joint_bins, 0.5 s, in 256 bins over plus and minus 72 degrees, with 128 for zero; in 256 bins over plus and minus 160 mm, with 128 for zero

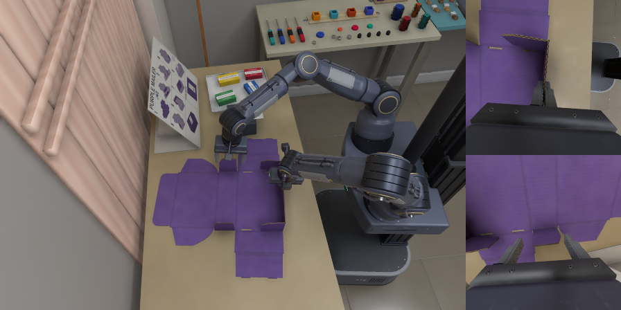R joints -10 65 34 52 -53 79 -48, 619 4 881, 10 0 -100, 100 1 10, 85. L joints 0 31 17 112 -23 39 -58, 427 85 849, 6 -26 -96, -100 -1 -6, 3. Torso joints 440. Base. Camera 525 707 1928, 7 -57 -82, -100 -4 -5

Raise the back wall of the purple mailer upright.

130 133 129 128 124 124 129 198 128 128 128 128 128 128 128 0 128 128 128 128
